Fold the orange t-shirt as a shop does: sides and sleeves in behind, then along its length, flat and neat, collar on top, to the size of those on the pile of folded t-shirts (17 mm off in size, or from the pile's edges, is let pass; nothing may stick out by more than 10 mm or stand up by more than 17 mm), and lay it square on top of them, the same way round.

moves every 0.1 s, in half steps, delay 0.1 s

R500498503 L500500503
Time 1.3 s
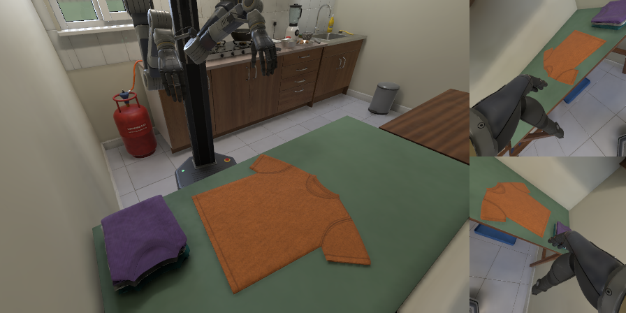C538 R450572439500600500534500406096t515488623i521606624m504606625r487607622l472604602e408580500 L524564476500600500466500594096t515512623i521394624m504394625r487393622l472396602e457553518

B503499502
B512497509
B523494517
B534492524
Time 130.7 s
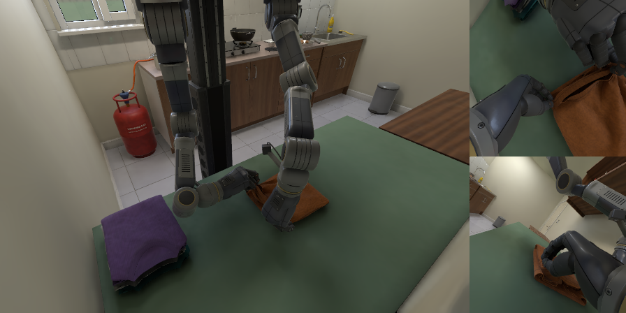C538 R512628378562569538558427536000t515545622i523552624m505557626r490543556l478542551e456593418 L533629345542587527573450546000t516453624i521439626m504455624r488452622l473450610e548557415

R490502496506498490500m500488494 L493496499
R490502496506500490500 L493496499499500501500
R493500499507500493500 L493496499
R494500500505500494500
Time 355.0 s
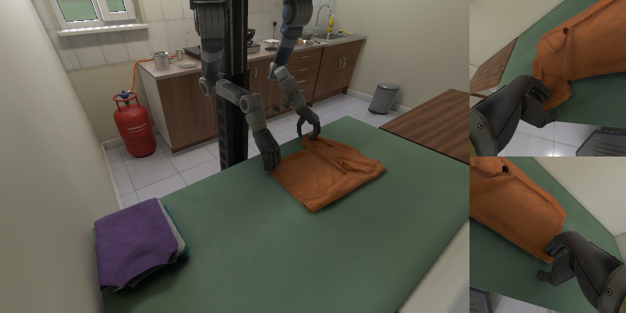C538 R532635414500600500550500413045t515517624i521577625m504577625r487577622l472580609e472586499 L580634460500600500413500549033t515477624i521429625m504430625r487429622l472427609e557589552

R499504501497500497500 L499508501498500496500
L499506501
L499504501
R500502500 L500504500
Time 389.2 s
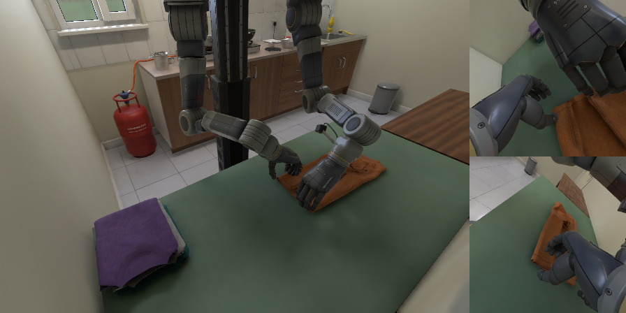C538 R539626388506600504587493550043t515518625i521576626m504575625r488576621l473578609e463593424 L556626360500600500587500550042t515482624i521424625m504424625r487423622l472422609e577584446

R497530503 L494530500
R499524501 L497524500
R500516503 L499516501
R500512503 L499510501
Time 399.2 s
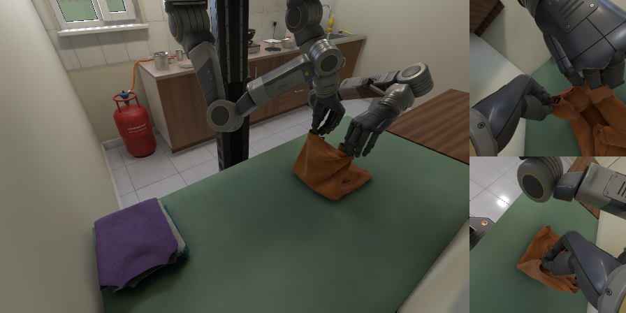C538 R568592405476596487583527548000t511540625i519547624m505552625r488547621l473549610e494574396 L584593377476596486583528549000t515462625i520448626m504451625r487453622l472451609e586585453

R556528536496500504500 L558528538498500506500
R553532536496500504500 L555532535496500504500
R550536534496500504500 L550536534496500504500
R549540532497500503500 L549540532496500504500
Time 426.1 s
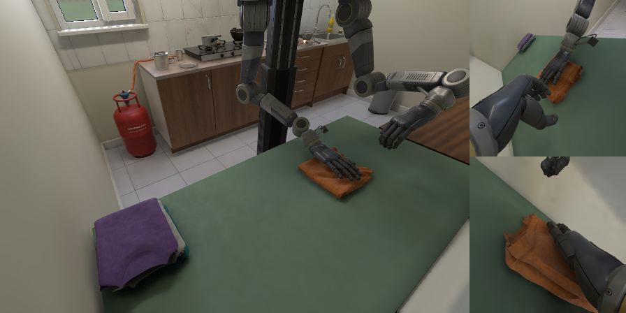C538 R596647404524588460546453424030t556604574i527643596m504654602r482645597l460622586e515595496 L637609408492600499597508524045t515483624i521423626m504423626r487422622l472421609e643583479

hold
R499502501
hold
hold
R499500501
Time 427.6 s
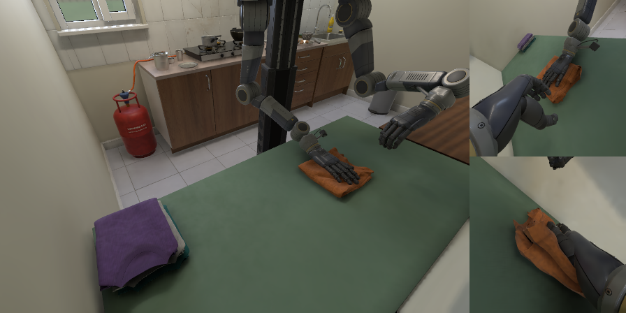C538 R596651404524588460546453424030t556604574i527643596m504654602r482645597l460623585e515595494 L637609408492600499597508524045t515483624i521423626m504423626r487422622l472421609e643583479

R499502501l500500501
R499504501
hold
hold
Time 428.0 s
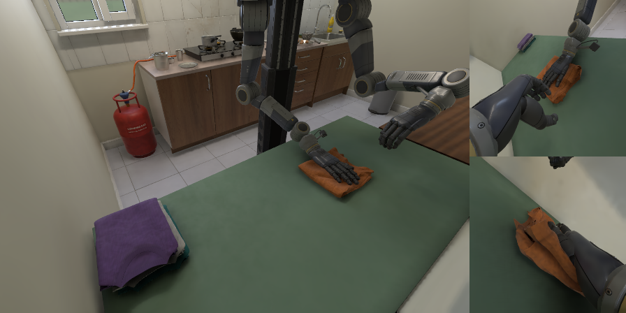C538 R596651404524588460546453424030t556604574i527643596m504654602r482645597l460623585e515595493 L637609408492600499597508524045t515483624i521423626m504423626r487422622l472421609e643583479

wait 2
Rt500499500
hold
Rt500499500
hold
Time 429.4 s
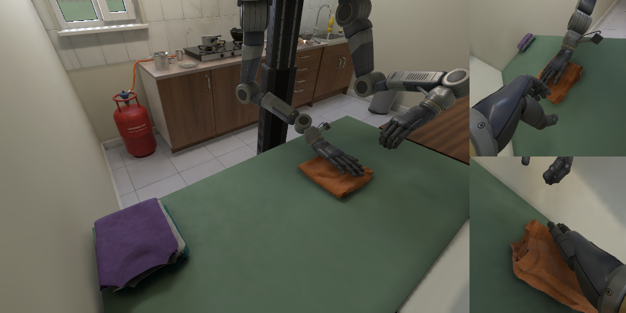C538 R599643407524588460546453424029t555604574i527643596m504654602r482645597l460623585e515595496 L637609408492600499597508524045t515483624i521423626m504423626r487422622l472421609e643583479

R540494536
R530504526
R519518517
R512532511500498500500
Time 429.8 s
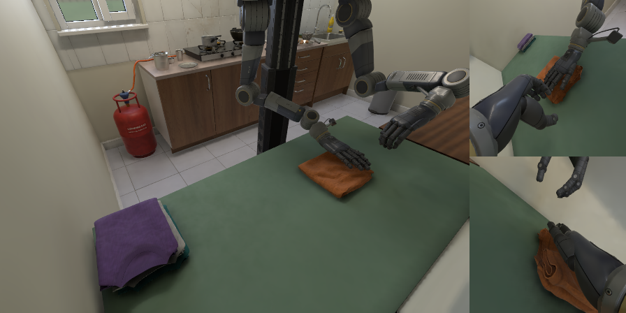C538 R607643413524588460546453424029t555604574i527643596m504654602r482645597l460623585e514595491 L637609408492600499597508524045t515483624i521423626m504423626r487422622l472421609e643583479

R506534505
R500530503
R499518501
hold
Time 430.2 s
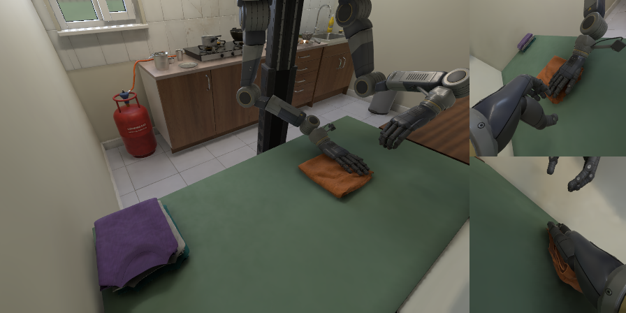C538 R608650414524588460546453425029t555604574i527643596m504654602r482645597l460623585e515595487 L637609408492600499597508524045t515483624i521423626m504423626r487422622l472421609e643583479

hold
hold
R499502501
R499504501
hold
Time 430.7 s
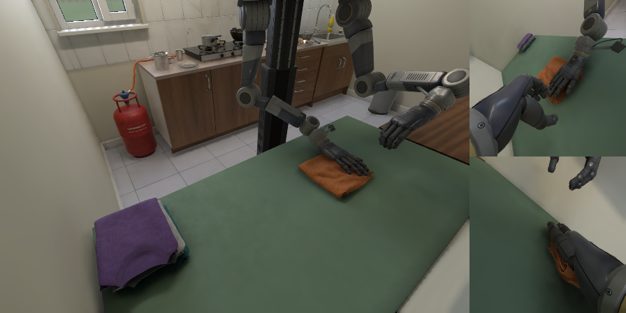C538 R608650414525588460546453425029t555604574i527643596m504654602r482645597l460623585e515595486 L637609408492600499597508524045t515483624i521423626m504423626r487422622l472421609e643583479

R499502501
R499504501
hold
R499502501
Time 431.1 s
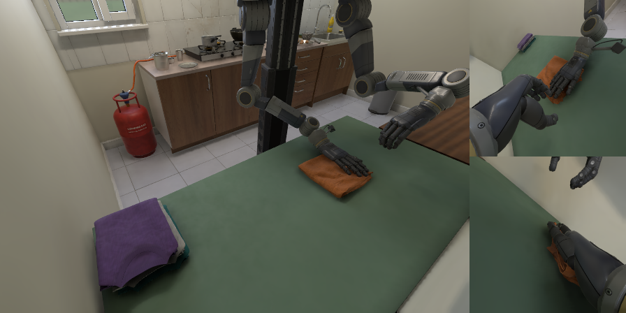C538 R608651414524588460546453425029t555604574i527643596m504654602r482645597l460623585e515595486 L637609408492600499597508524045t515483624i521423626m504423626r487422622l472421609e643583479

hold
R499502501
R499504501r500499501
Rm500499501
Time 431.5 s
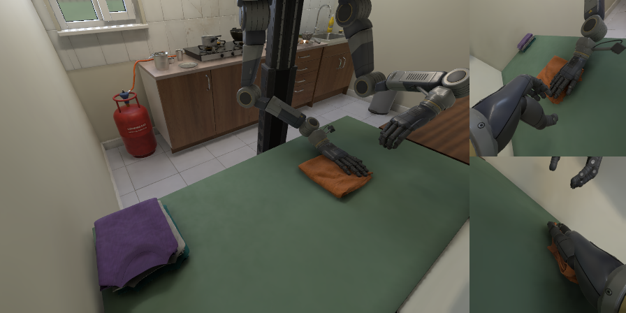C538 R608652414525588460546453425030t555604574i527643596m504654601r482645597l460623585e515595486 L637609408492600499597508524045t515483624i521423626m504423626r487422622l472421609e643583479

hold
Rt500500501m501499501
R499504501l499500500
hold
Rr500499501
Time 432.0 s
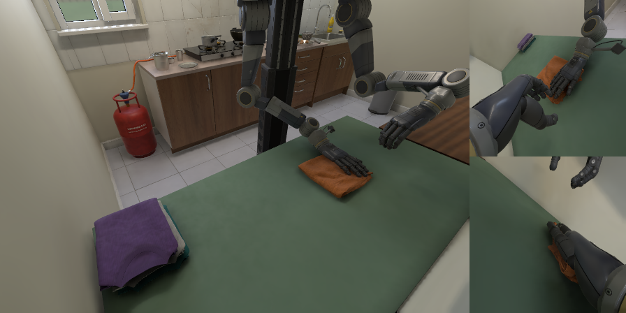C538 R608652414525588460546453425030t556604575i527643596m504654602r482645597l460623585e515595485 L637609408492600499597508524045t515483624i521423626m504423626r487422622l472421609e643583479

Rt501500500l500499500
hold
hold
Rm501499501
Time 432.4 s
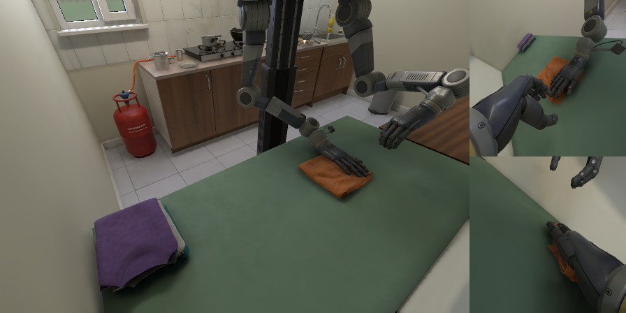C538 R608652414525588460546453425030t557603575i527643596m504654602r482645597l460623584e515595485 L637609408492600499597508524045t515483624i521423626m504423626r487422622l472421609e643583479

Rl501500501
Rl501499501
R497494503t500500499r501499502
R497484503t499500499m500498501
R499470501l500500501
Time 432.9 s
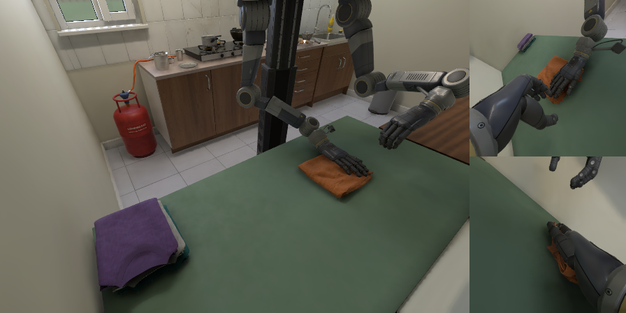C538 R608651414524588460546453425029t556604574i527643596m505653602r483645598l461622585e515595486 L637609408492600499597508524045t515483624i521423626m504423626r487422622l472421609e643583479

R499456499m500501500r500500499l500500501
R499446501501506501500t500501500m500501500l500501500
R498438506504510501500t499501501m500501500
R497436516507516504500t500500501
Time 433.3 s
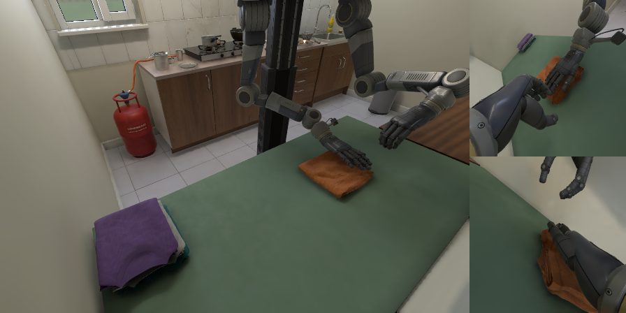C538 R608641414523589460544454423029t556604574i527643596m505653603r483644598l460623585e515595489 L637609408492600499597508524045t515483624i521423626m504423626r487422622l472421609e643583479

R494438524510522504500
R495442533512524505500t502499500m500501498l500500499
R492448536513524506500
R492456533512526505500t499500500l499500500
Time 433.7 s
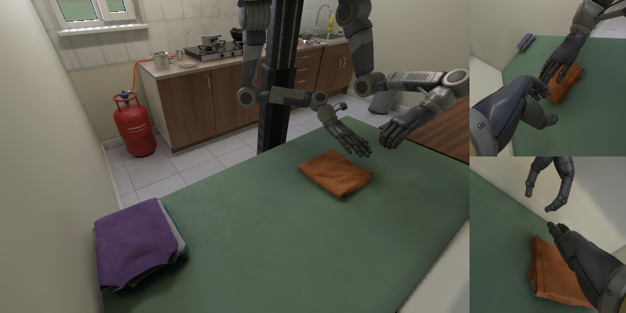C538 R607628420514593465532462413030t556604575i527643596m505653603r483645597l461623585e515595486 L637609408492600499597508524045t515483624i521423626m504423626r487422622l472421609e643583479

R495462527510526504500m500501498
R496466523511526502500m500502497
R496468523513526501500
R496470520513526501500m500503497
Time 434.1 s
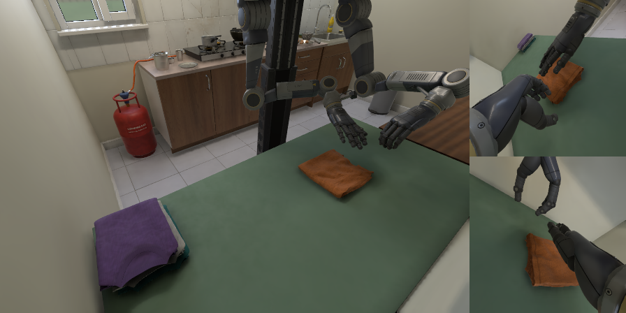C538 R606620426506596472515471405028t555604575i527643596m505651605r483645597l460623585e520594476 L637609408492600499597508524045t515483624i521423626m504423626r487422622l472421609e643583479

R496472520511526502500t501500500
R496476520511526502500m500503496
R497482519511526502500
R497486516510522501500m500500499
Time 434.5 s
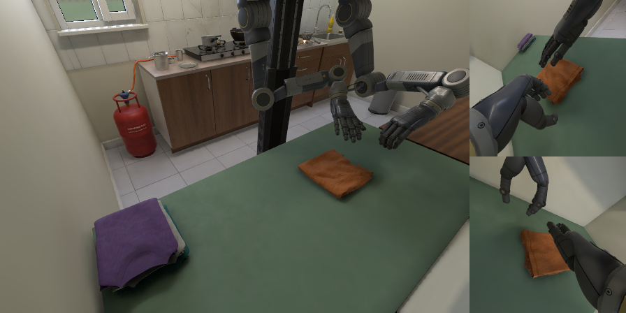C538 R605615431500598480496480402030t556604575i527643596m505654602r483645597l460623585e529591468 L637609408492600499597508524045t515483624i521423626m504423626r487422622l472421609e643583479

R497490513510518501500m500499501
R495494509507514501500
R498496506504510501500
hold
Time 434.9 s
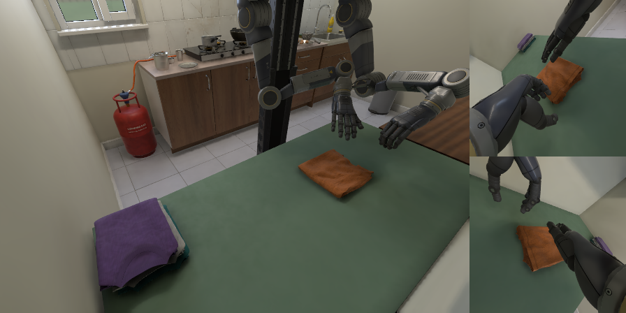C538 R604613433498599486483486402030t556604575i527643596m505653602r483645597l460623585e535589465 L637609408492600499597508524045t515483624i521423626m504423626r487422622l472421609e643583479

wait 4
R497500500
hold
hold
Ri500500501
Rt509495501i499496505m500498502
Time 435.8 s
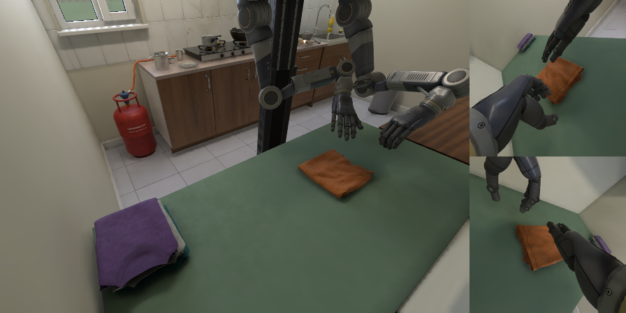C538 R604613433497599487482486403030t556604575i527643596m505653602r483645597l460623585e536589465 L637609408492600499597508524045t515483624i521423626m504423626r487422622l472421609e643583479

Rt521474516i497489512m499489510r500496505l501499501
Rt517445534i495474521m499473518r502485514l504495506
Rt488420545i496473520m499464518r503478518l507490511
Rt444412533i497475514m500470512r504475516l509489511
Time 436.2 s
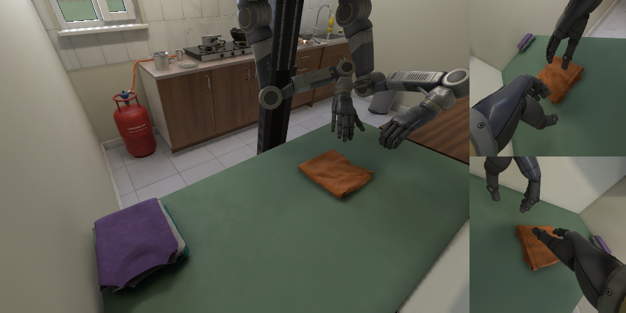C538 R604613433497599487482486403048t577565600i523625614m504633617r484635607l462620589e536589465 L637609408492600499597508524045t515483624i521423626m504423626r487422622l472421609e643583479

Rt447440516m500481505l508488510
Rt462467500i499493503m500491502r502485506
Rt486487497
Rt493494498m500498500l501498502
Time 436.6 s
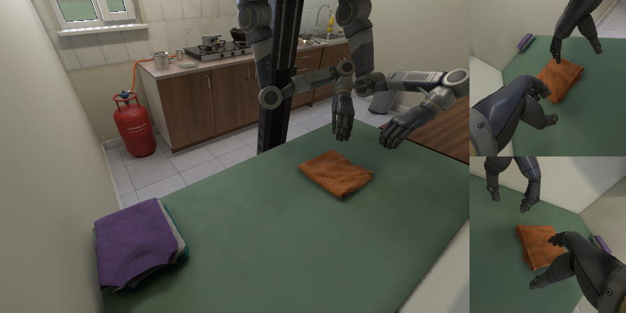C538 R604613433497599487482486403096t520491624i521607624m504608625r487610621l471606601e536589465 L637609408492600499597508524045t515483624i521423626m504423626r487422622l472421609e643583479

Rt497498499
Rt499500500r500498500l501498501 Li500499500m500499500l500499500
R497502500500502500500t500505502i500498501m500499500 L496502502
R497504500499504499500t500503501i500497501m500497500r500497500l500498501 L493504499t500501500r500499500
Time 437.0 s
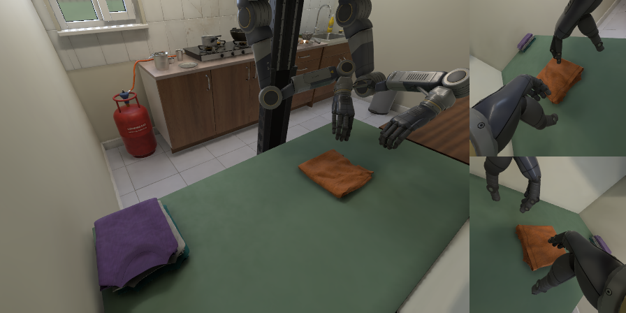C538 R604613433497599487482486403096t515488623i521606624m504606625r488606622l472604602e536589465 L637609408492600499597508524045t515483624i521423626m504423626r487422622l472420609e643583479

R496506499500506497500t500506501i500499500m500499500 L490510496501502501500
R494510498500506497500i500496501m500497500r500498500 L487514494501504501500
R496514496498508496500i500496500m500495500r500496500l500499501 L485518490501504501500
R494518495498510496500t499504500i500494500r500496500l500496502 L482520490503504503500t501501500i500499500m500499500r500499500l501499500
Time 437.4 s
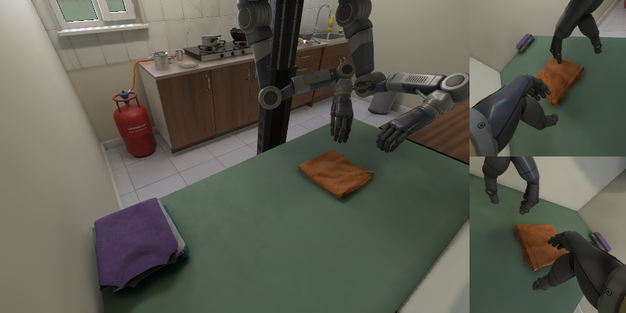C538 R604615433498599486477486404092t516495625i521602625m504603625r488603622l472602603e535589465 L635612407492600500597508523046t514484624i521423626m504422626r487422622l472420609e643582479

R494518495498512496500i500495500m500495500r500496500l500494503 L480522490502504504500
R496516496498512496500t500504500i500495500m500495500r500496500l501494503 L481522488500504503500l500499500
R496518496498510496500t500504500i500495500m500495500r500496500l501495503 L481522488501504501500t500501500
R494518495498510496500t500504500i500495500m500495500r500493500l501494503 L481520488503504503500i499499500m500499500r500499500l500499500
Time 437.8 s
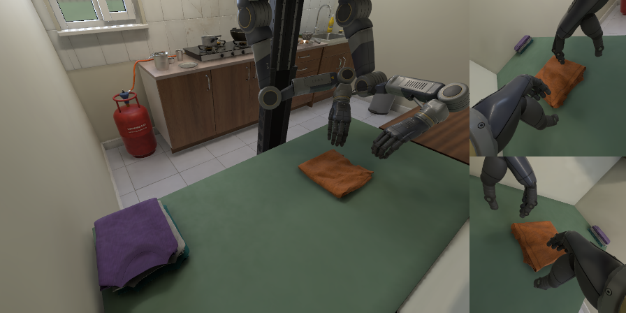C538 R603619431500599485469486406081t515499625i521594625m504596625r488598622l472596606e535589466 L631617404489599502598510520048t515485624i522422626m504421626r487421622l472419609e642581477

R493518496500512497500t500504500i500495500m500495500r500496500l500498501 L482522490502504504500t500501500
R496516496498512496500t500504500i500495500m500495500r500493500l500497501 L482522490502504504500t500501500i500499500l500499500
R494516495498510496500t500504500i500495500m500495500l500495501 L481522488i500499500
R494516495498510496500t500504500i500495500m500495500r500493500 L482520490501502501500t500501500m500499500r500499500
